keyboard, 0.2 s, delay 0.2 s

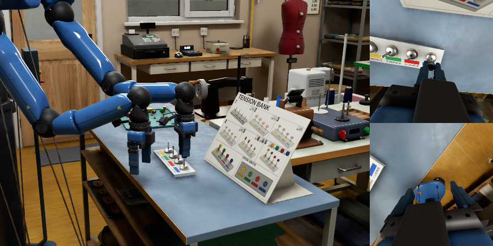R -139 550 1342, 0 100 0, -28 0 -96, 94. L 4 571 1516, 0 100 0, 35 0 -94, 18. Base. Camera 652, 0 29 96, 100 -1 0

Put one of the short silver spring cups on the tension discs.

L> f3 x5
